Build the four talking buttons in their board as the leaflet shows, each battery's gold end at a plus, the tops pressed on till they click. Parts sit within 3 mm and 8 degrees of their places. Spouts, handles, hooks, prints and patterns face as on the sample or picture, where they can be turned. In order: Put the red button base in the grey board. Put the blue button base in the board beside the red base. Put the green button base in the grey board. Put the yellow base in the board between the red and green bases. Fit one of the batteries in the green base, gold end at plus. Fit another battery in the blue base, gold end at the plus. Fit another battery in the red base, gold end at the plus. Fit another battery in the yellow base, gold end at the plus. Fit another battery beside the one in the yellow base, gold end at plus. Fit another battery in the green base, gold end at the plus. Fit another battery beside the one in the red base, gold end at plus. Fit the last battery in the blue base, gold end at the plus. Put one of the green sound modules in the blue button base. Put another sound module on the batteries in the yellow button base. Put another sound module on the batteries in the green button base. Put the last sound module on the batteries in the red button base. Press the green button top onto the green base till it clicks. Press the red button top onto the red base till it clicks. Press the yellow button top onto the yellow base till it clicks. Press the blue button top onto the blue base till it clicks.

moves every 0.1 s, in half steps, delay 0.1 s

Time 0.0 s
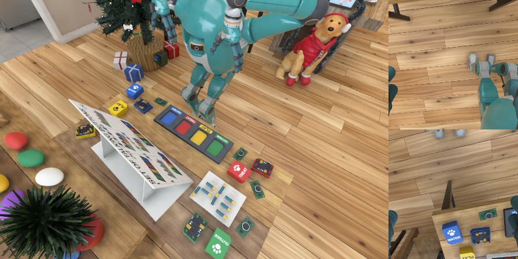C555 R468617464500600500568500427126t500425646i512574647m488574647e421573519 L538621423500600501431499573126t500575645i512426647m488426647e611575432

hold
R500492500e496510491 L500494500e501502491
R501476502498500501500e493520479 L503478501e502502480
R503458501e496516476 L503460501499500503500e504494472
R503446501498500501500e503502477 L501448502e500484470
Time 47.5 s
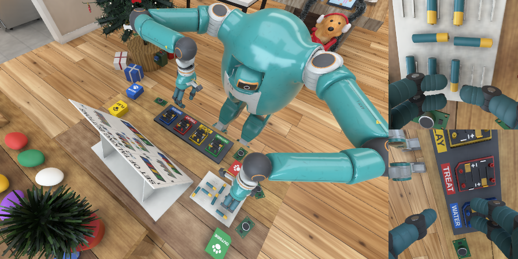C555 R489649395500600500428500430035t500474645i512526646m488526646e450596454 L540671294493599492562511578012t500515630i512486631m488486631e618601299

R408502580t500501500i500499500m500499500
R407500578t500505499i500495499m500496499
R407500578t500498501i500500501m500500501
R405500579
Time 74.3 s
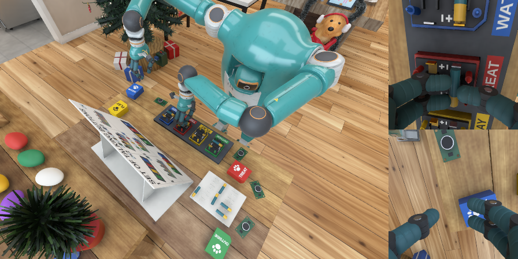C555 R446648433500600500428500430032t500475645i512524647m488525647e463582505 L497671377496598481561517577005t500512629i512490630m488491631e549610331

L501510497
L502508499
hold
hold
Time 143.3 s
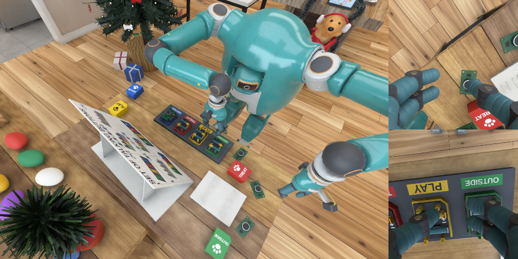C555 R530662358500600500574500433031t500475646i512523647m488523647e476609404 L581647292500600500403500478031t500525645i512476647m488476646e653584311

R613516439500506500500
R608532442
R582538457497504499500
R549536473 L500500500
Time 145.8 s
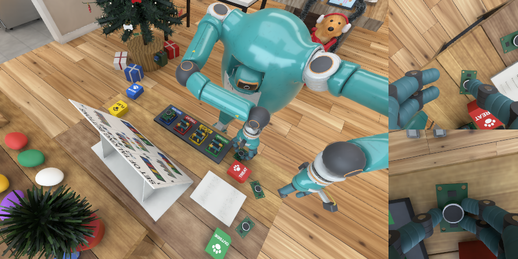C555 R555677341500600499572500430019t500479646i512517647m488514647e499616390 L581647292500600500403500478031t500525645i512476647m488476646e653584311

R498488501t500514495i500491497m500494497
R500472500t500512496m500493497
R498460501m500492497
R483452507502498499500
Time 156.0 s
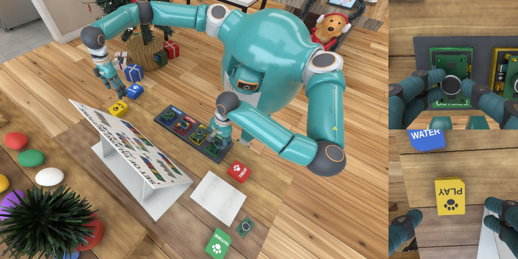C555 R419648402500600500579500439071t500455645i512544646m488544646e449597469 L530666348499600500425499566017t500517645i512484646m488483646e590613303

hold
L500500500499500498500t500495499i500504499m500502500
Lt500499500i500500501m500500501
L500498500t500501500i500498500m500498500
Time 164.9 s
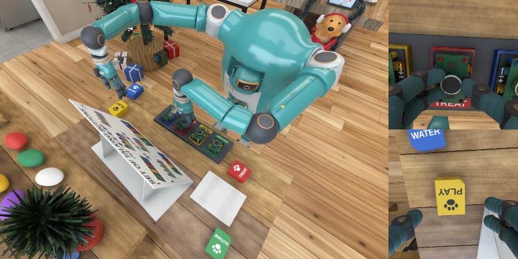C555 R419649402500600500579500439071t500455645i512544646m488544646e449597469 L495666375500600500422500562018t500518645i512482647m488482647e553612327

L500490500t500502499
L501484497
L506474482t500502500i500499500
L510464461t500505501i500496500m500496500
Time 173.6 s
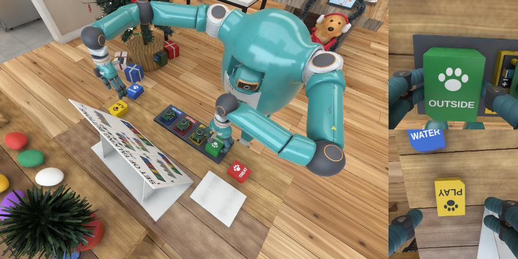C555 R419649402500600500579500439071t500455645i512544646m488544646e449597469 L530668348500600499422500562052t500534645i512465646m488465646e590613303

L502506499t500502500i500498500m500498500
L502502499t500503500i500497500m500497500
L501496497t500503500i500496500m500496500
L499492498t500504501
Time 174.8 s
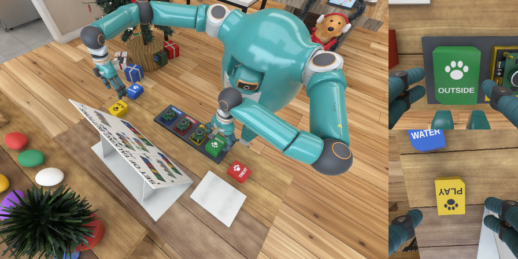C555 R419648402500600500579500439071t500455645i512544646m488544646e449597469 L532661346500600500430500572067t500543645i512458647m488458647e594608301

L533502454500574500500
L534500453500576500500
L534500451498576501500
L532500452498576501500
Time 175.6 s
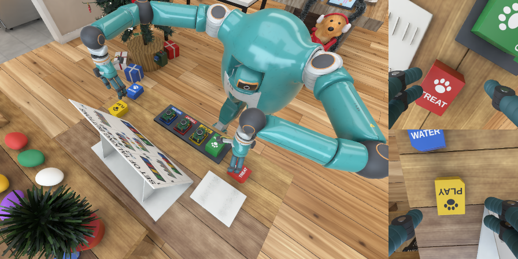C555 R419648402500600500579500439071t500455645i512544646m488544646e450597469 L546661326500600501534500594071t500545645i512456647m488456647e618603299

L525520466497554499500
L515522479500534500500
L505514491500518500500
hold
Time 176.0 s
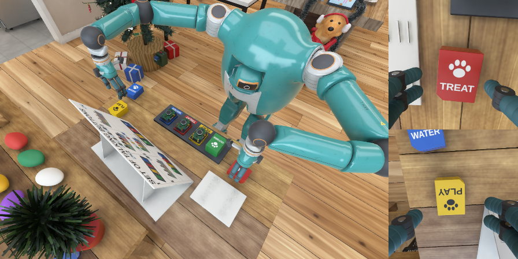C555 R419649402500600500579500439071t500455645i512544646m488544646e450597469 L550665319500600500564500577071t500545645i512456647m488456647e623603299

L500500500
hold
hold
L503502503
L508504508
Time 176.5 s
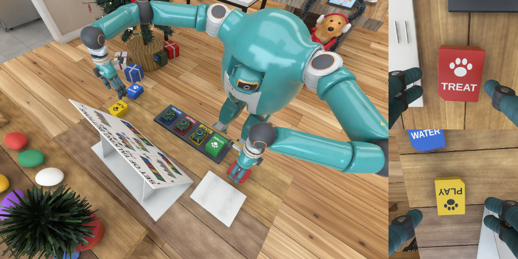C555 R419648402500600500579500439071t500455645i512544646m488544646e450597469 L550666319500600500565500576071t500545645i512456647m488456647e623603299

L508510508
L505518507500502500500
L502526504
L501528502t500497500i500503500m500503500
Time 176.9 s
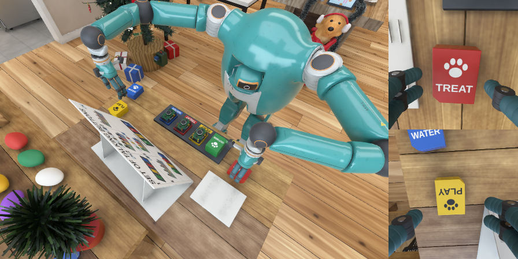C555 R419648402500600500579500439071t500455645i512544646m488544646e450597469 L551668320500600500566500575071t500545645i512456647m488456647e623605299

L501524502t500493500i500505500m500505500
L500518500t500497500i500503500m500503500
L500512500t500495500i500505500m500505500
L500508500t500495500i500505500m500505500
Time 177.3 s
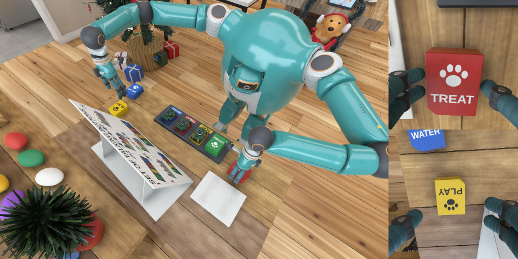C555 R419648402500600500579500439071t500455645i512544646m488544646e450597469 L551673321500600500566500575062t500540645i512460647m488460647e623607300

Li500505500m500505500
Lt500495500i500505500m500505500
Lt500499500i500501500m500501500
Lt500489498i500508499m500508499
L500498500t500479495i500516497m500516497
L500492500t500472492i500522495m500522495
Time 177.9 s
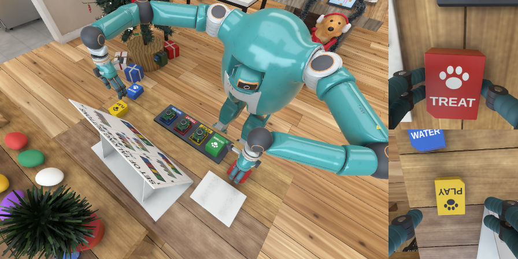C555 R419649402500600500579500439071t500455645i512544646m488544646e450597469 L552674321500600500566500575053t500535645i512465647m488465647e623607300

L500484500t500473492
L500474500t500472491i500523494m500523494
L499462503500498500500
L488452512500488500500
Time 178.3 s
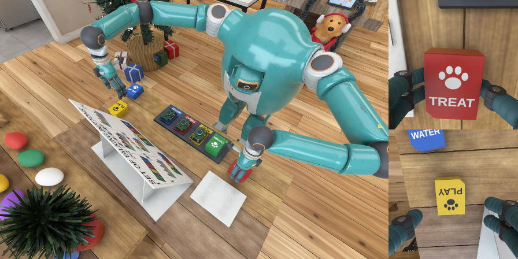C555 R419649402500600500579500439071t500455645i512544646m488544646e450597469 L551669321500600500566500575052t500534645i512465647m488465647e623604299

L470446528500476500500
L443444554502454499500e422490496
L418446578502434499500e387494500
L407466589502426499500e372504510
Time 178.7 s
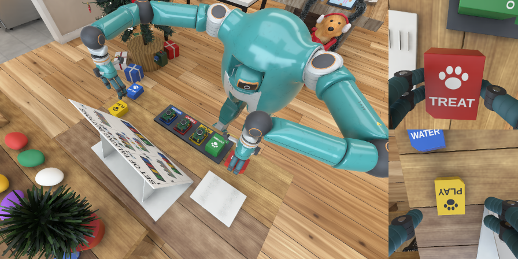C555 R419648402500600500579500439071t500455645i512544646m488544646e450597469 L543658329500600500544500590052t500534645i512465647m488465647e608602299

L408488591502424499500e372510521
L410500590502424499500
L410502590502424499500
L409500588502422499500
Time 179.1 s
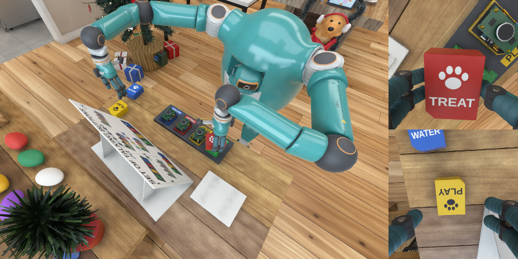C555 R419649402500600500579500439071t500455645i512544646m488544646e449597469 L523655349501600500490500600052t500534645i512465647m488465647e580604306

L409500588500422500500
L409500588500424500500
L415502586500428500500
L436510564501444502500
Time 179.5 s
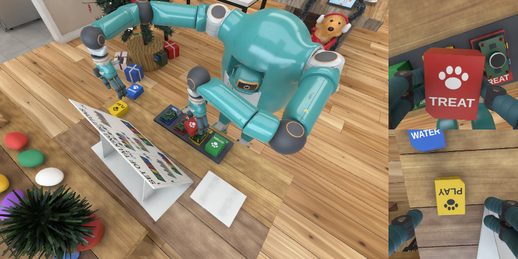C555 R419649402500600500579500439071t500455645i512544646m488544646e449597469 L503655368501600500438501578052t500534645i512465647m488465647e558605321

L460516539501464502500
L483510516
L495502504501496502500
L500500500
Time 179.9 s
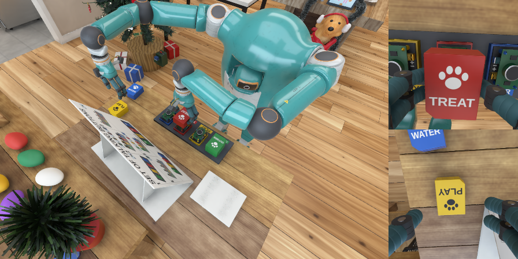C555 R419649402500600500579500439071t500455645i512544646m488544646e449597469 L496657375500600500422500562052t500534645i512465647m488465647e553606326

hold
L500504500
L499516498
L498530496500498500500
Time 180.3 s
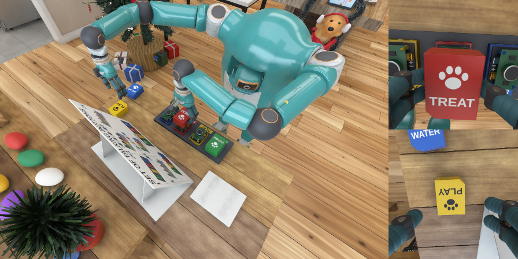C555 R419648402500600500579500439071t500455645i512544646m488544646e449597469 L496658375500600500422500562052t500534645i512465647m488465647e553607326

L498534496
L499532498
L500526500
L500520500
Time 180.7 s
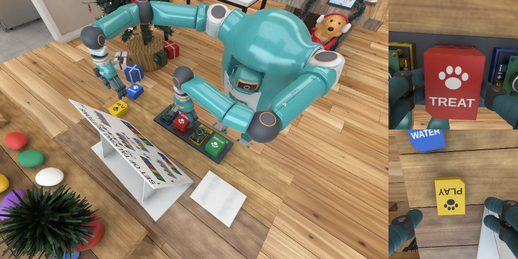C555 R419649402500600500579500439071t500455645i512544646m488544646e449597469 L496665375500600500421500562052t500534645i512465647m488465647e553610326

L500514500
L500512500
hold
hold
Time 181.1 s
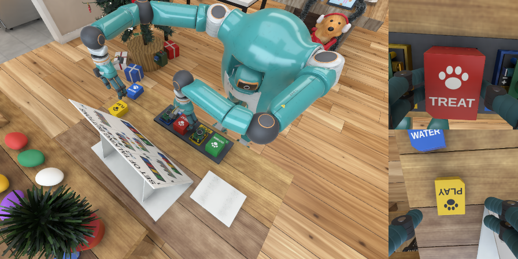C555 R419648402500600500579500439071t500455645i512544646m488544646e450597469 L496667375500600500421500562052t500534645i512466646m488466647e553612326

hold
L500506500t500468489i500526493m500526493
L502508499t500467488
L502514499
L501518497
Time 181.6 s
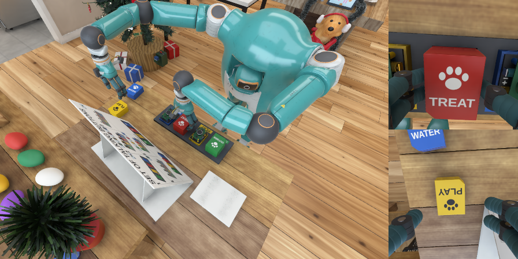C555 R419648402500600500579500439071t500455645i512544646m488544646e450597469 L496668375499600500421500562051t500534645i512466646m488466646e554612326

L501522497
L501526497
L501528497
L501530497
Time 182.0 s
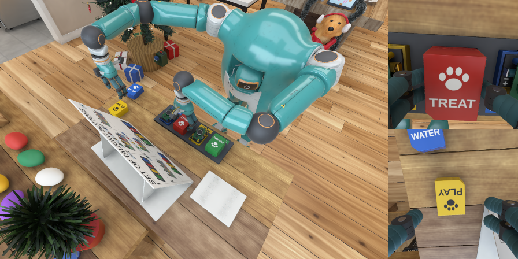C555 R419649402500600500579500439071t500455645i512544646m488544646e450597469 L495668375499600500421500562051t500534645i512466645m488466646e553612327

hold
hold
R486514486 L501520497
R477532475 L501512497t500475493i500520496m500520496
R483562479 L501510497t500491498i500507499m500507499
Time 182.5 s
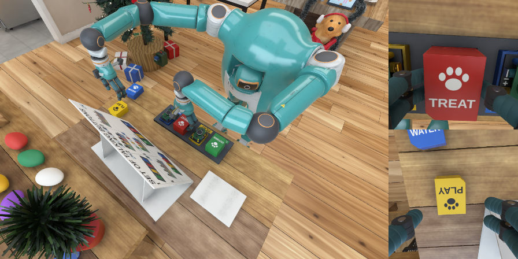C555 R416652400500600500579500439071t500455645i512544646m488544646e449599466 L495668375500600500421500562051t500534645i512466646m488466646e553612327

R492580492498502501500 L501506497t500501500i500499500m500499500
R497568499 L501504497t500502500i500498500m500498500
R500542500 L499502498t500502500i500497500m500497500
R500520500 L499498498t500503500i500496500m500496500
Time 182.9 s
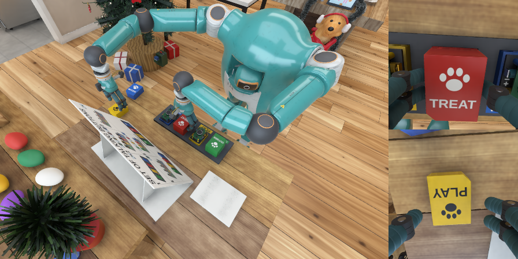C555 R415666399500600500579500438071t500455645i512544646m488544646e449605465 L495668375500600500421500562057t500538645i512463646m488463646e553612326

L500494500
L500488500i500498500
L500482500t500502500
L500474500t500502501i500499501m500499501
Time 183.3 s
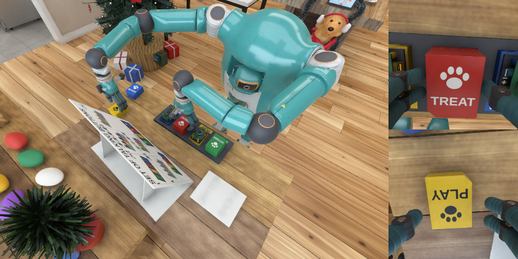C555 R415666399500600499579500438071t500455645i512544646m488544646e449605465 L495666375499600500421500562062t500540645i512461645m488461646e553611326

L504464498
L514452486
L526444469t500504500i500496500m500496500
L554438443t500507500i500492500m500492500
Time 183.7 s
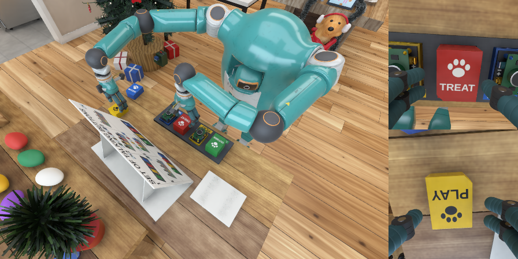C555 R415666399500600499579500438071t500455645i512544646m488544646e449605465 L498656372499600500421500562066t500542645i512459646m488459647e556605323

L578438417t500507500i500493500m500493500
L590460404
L592486403
L592500403
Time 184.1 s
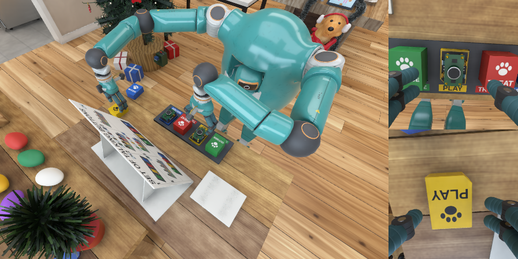C555 R415666399500600499579500438071t500455645i512544646m488544646e449605465 L516647352499600500421499562079t500549646i512452646m488452647e577601308

L591502406499500498500
L592502405
L592502405
L590500404497500499500
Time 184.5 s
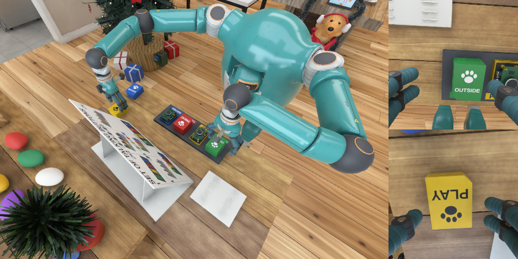C555 R415666399500600499579500438071t500455645i512544646m488544646e449605465 L539647329500600501421499561079t500549646i512452646m488452647e604600299

L591500406
L591500406e619470509
L588500409499502498500e605468517
L566500431e577474518
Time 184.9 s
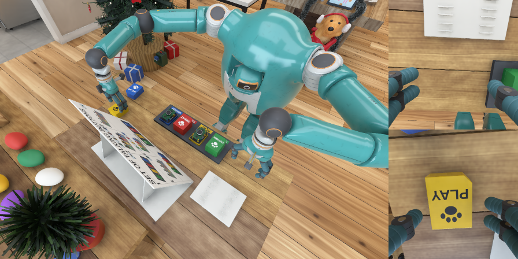C555 R415666399500600499579500438071t500455645i512544646m488544646e449605465 L555647311500600500421500562080t500549646i512452646m488452647e630594301

L541500457e544488512
L517500480e518494506
L504502494
hold
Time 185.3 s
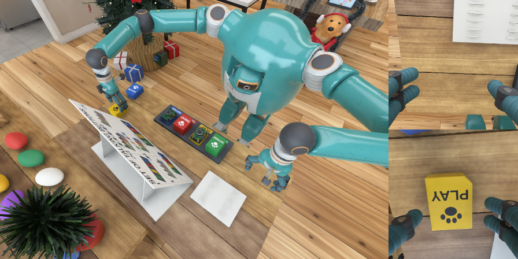C555 R415666399500600499579500438071t500455645i512544646m488544646e449605465 L561647305500600500422500562080t500549646i512452646m488452647e636592302

R502502499
hold
hold
R500508504
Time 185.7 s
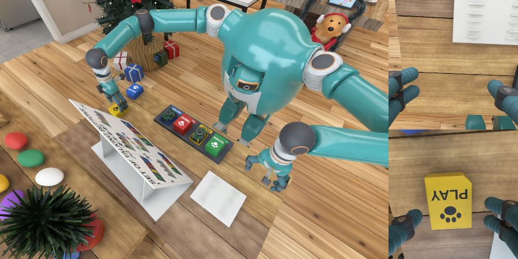C555 R416667399500600499579500438071t500455645i512544646m488544646e449605465 L561647306500600500422500562080t500549646i512452646m488452647e636592302

R499518507
R499526507
R499528503t500503500i500497500m500497500
R500526500t500507500i500495500m500495500
